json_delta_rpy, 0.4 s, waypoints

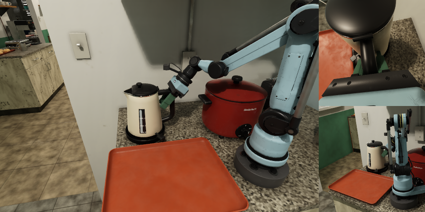R 399 4 140, 45 44 -77, 70 -71 0, 28. Camera 56 517 478, 50 -71 -49, -82 -57 -1

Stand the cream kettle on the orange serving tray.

{"arm": {"position": {"x": 1.1, "y": 1.3, "z": 2.8}, "rotation": {"roll": 1.2, "pitch": -1.0, "yaw": 0.0}, "grip": 0.00}}
